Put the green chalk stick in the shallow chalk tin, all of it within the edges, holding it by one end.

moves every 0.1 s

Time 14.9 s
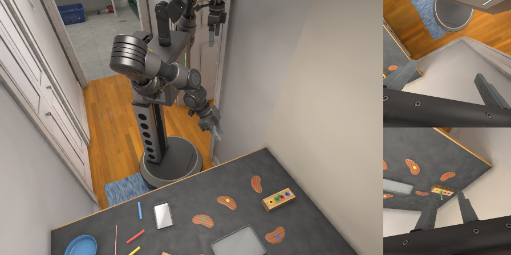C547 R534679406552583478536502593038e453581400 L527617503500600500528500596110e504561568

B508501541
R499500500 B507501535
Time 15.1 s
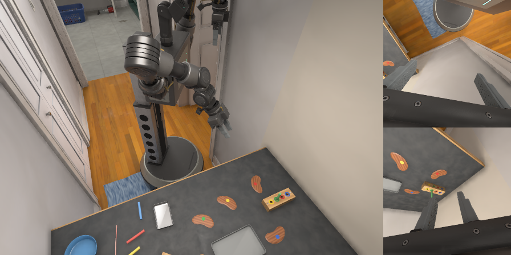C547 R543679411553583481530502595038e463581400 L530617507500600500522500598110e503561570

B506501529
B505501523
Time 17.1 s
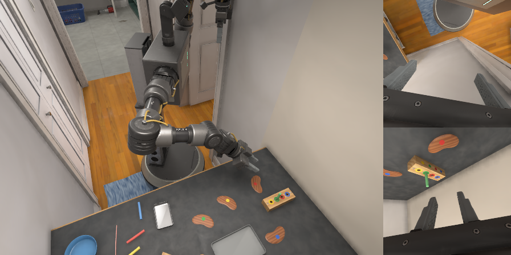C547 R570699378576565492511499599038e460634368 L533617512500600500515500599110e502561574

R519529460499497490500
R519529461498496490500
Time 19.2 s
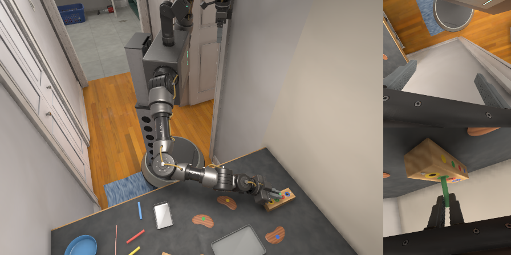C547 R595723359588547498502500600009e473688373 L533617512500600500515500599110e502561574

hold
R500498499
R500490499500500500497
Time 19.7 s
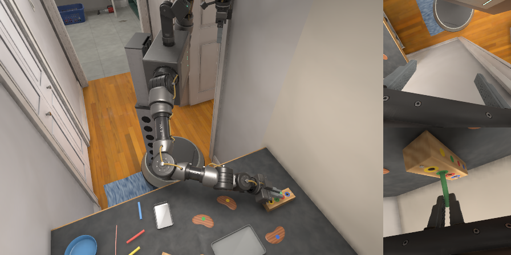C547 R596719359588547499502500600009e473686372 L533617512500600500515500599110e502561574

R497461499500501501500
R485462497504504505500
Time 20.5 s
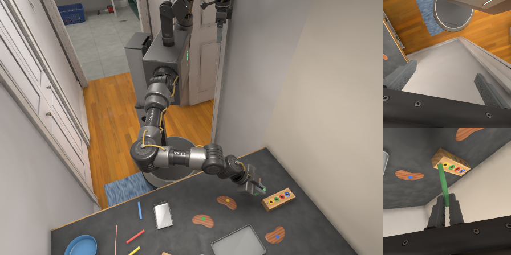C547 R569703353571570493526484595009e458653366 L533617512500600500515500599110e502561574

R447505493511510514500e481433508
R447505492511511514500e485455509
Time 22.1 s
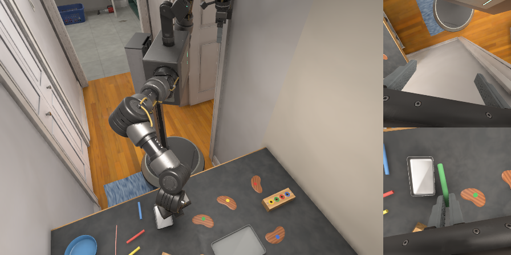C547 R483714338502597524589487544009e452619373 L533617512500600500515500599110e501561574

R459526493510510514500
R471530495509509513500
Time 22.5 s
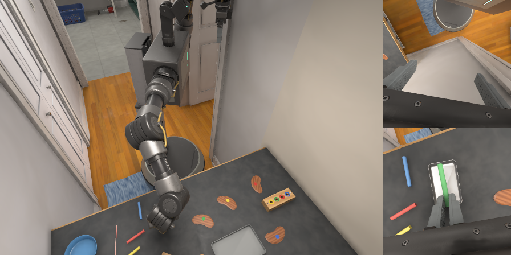C547 R470726336490592537595498531009e464631368 L533617512500600500515500599110e501561574

hold
hold
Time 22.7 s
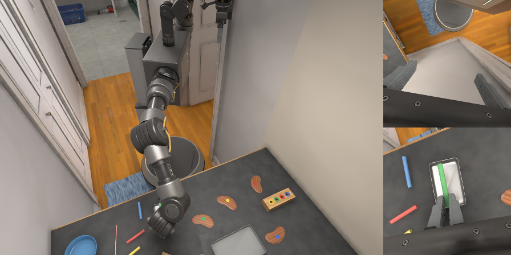C547 R470728336488591539595500530009e466633368 L533617511500600500515500599110e501561574

hold
hold
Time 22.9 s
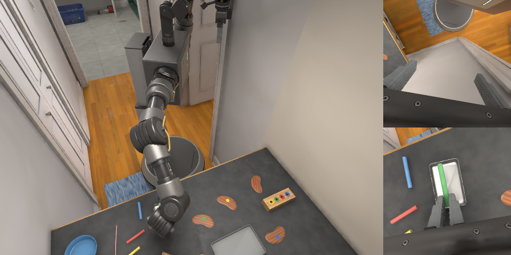C547 R469728336488592538595500530009e465633368 L533617512500600500515500599110e501561574

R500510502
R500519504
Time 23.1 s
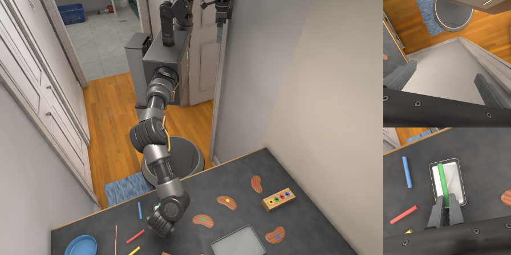C547 R469729336488592538595500530009e465634368 L533617512500600500515500599110e501561574

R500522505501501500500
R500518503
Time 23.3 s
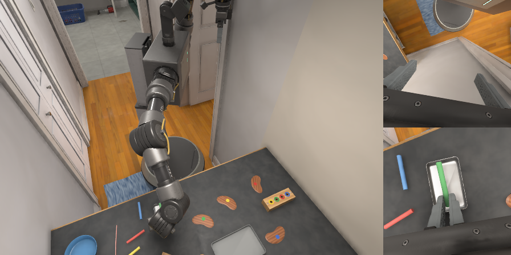C547 R469734337488591539596500530009e464637367 L533617512500600500515500599110e501561574

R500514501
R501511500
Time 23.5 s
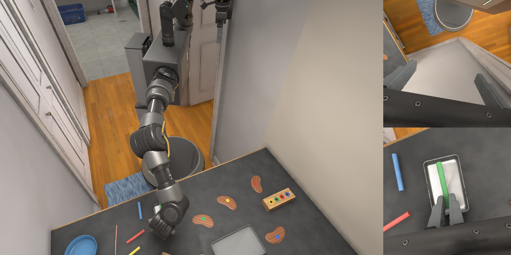C547 R469737338489591539596499529009e465639367 L533617512500600500515500599110e501561574

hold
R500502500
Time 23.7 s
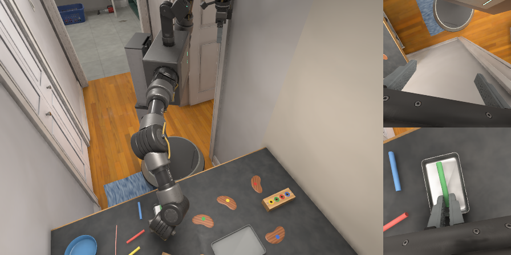C547 R469739338488591539596500529009e465641367 L533617512500600500515500599110e501561574

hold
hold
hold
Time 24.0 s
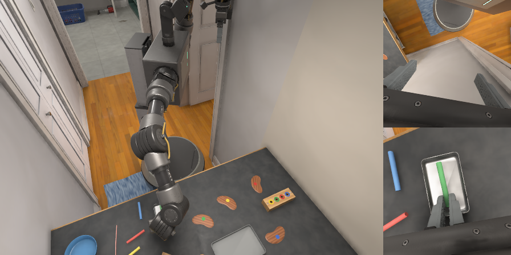C547 R469739338489591539596499529009e465641366 L533617512500600500515500599110e501561574

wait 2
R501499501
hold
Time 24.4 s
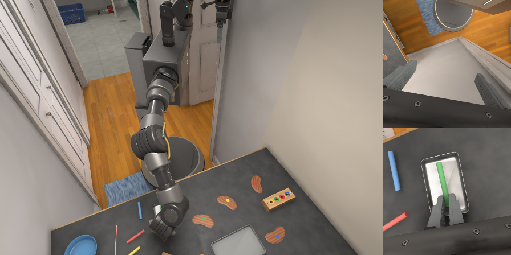C547 R470739338489591539596499529009e465641367 L533617512500600500515500599110e501561574

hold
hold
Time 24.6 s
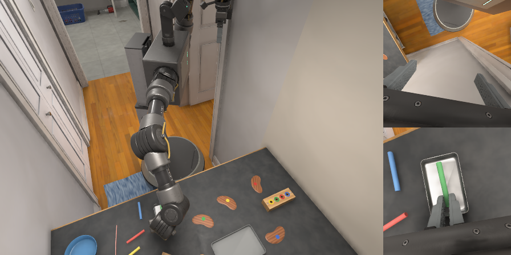C547 R470738338489591539596499529009e465640367 L533617512500600500515500599110e501561574

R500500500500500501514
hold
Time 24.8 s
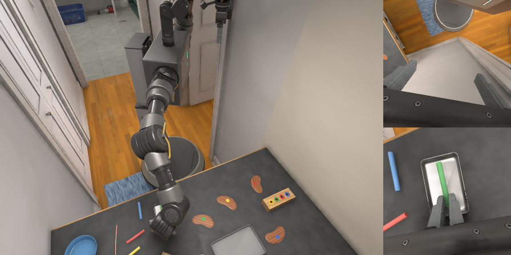C547 R470739338488591539596500529009e465641367 L533617512500600500515500599110e501561574

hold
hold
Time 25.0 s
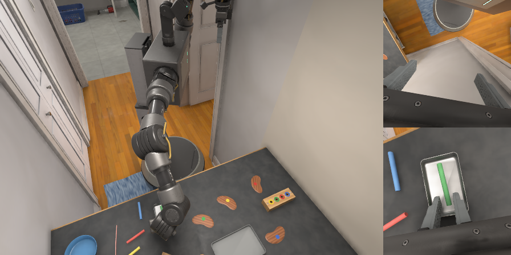C547 R470739338488591539596500529023e465641367 L533617512500600500515500599110e501561574

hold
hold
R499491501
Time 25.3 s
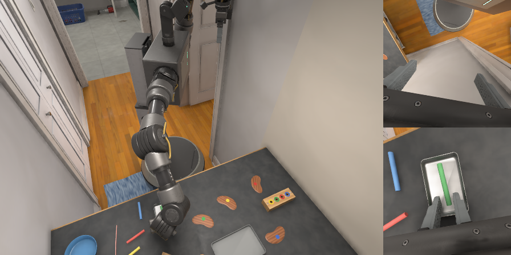C547 R470739338488591539596500529023e465641367 L533617512500600500515500599110e501561574

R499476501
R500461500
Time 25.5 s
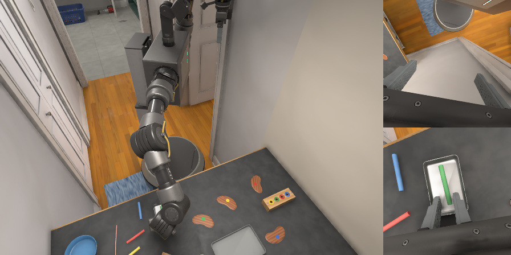C547 R470734338488591539596500529023e465638367 L533617512500600500515500599110e501561574

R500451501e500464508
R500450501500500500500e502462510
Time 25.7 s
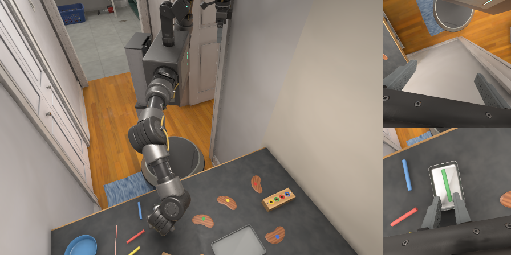C547 R470725338488591539596500529023e464630368 L533617512500600500515500599110e501561574

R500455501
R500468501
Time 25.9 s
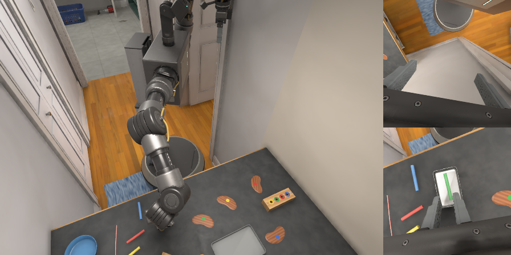C547 R470715338488592539596500529023e465623371 L533617512500600500515500599110e502561574

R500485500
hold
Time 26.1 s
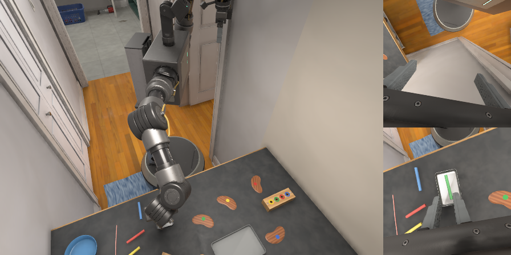C547 R470711338488591539596500529023e466621371 L533617512500600500515500599110e502561574

hold
hold
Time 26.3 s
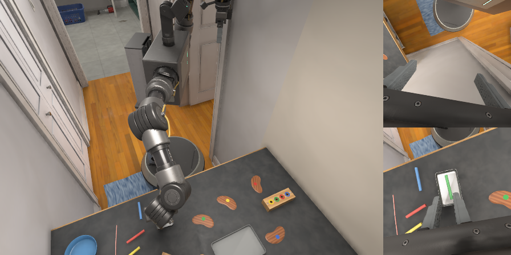C547 R470711338488591539596500529023e466621371 L533617512500600500515500599110e502561574

hold
hold
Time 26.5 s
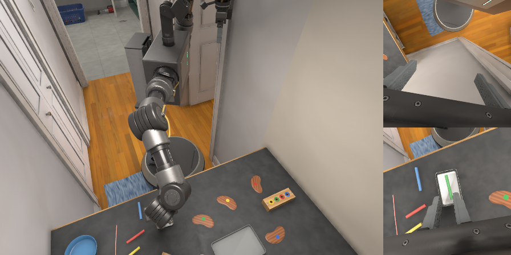C547 R470711338488591539596500529023e466621371 L533617512500600500515500599110e502561574

hold
hold
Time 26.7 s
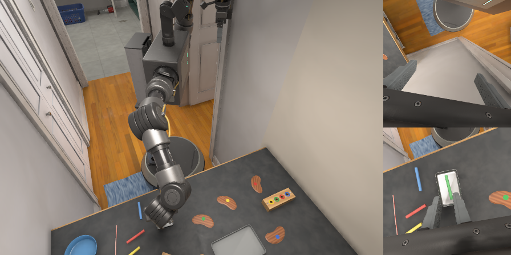C547 R470711338488591539596500529023e466621371 L533617512500600500515500599110e502561574

hold
hold
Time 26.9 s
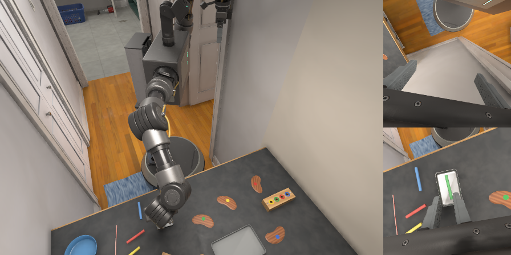C547 R470711338488591539596500529023e466621371 L533617512500600500515500599110e502561574

hold
hold
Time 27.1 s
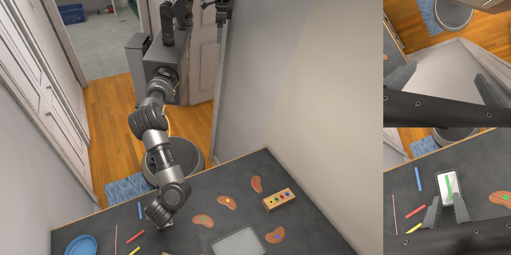C547 R470711338488591539596500529023e466621371 L533617512500600500515500599110e502561574

hold
hold
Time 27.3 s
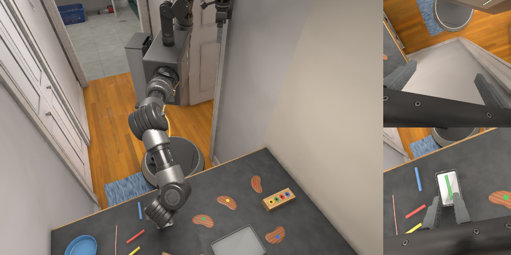C547 R470711338488591539596500529023e466621371 L533617512500600500515500599110e502561574

done
